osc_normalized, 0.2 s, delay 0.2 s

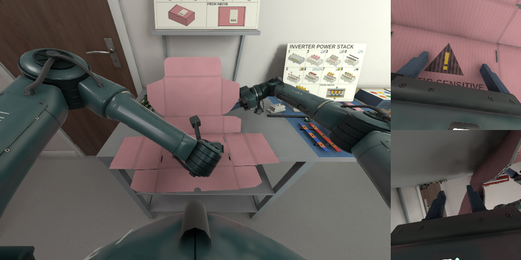R 611 -126 878, -3 91 -41, -100 -4 -1, 45. L 431 -19 818, 75 -1 -67, -2 -100 0, 110. Base. Head 0 42. Camera 111 0 1183, 75 0 -67, 0 -100 0

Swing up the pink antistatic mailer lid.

[0.011, 0.002, -0.005, 0.000, 0.000, 0.000, 0.22, 0.000, 0.000, 0.000, 0.000, 0.000, 0.000, -0.99, 0.000, 0.000, 0.000, 0.000, 0.000]
